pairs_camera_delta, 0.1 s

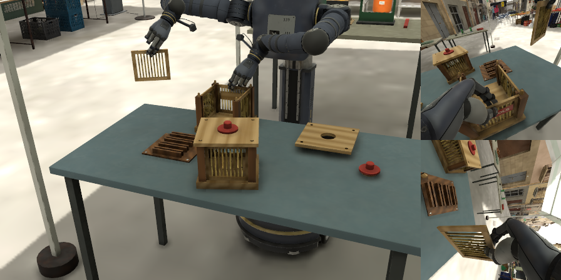R -238 -348 1786, -60 76 27, 4 36 -93, 1, tips 15 38 124, 24 53 126, 7 55 125, -10 42 58, -21 41 53. L 93 -224 1887, -38 74 55, 43 -39 82, 3, tips 15 -37 124, 24 -55 125, 6 -54 126, -10 -42 58, -22 -41 53. Base. Camera 783, -5 -90 -44

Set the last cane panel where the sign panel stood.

R: position x=+0 y=+0 z=+0 grip=-1 thumb thumb_x=+0 thumb_y=+7 thumb_z=-2 index index_x=+0 index_y=-2 index_z=-1 middle middle_x=+0 middle_y=-3 middle_z=-1 ring ring_x=+0 ring_y=+0 ring_z=+0 little little_x=+0 little_y=+0 little_z=+0 | L: position x=+0 y=+1 z=+1 rotation rx=+0.0 ry=+0.1 rz=-0.1 grip=-3 thumb thumb_x=+0 thumb_y=-4 thumb_z=-1 index index_x=+0 index_y=+2 index_z=-1 middle middle_x=+0 middle_y=+3 middle_z=-1 ring ring_x=+0 ring_y=+0 ring_z=+0 little little_x=+0 little_y=+0 little_z=+0 | base forward=+0 left=+0 turn_left=+0.0
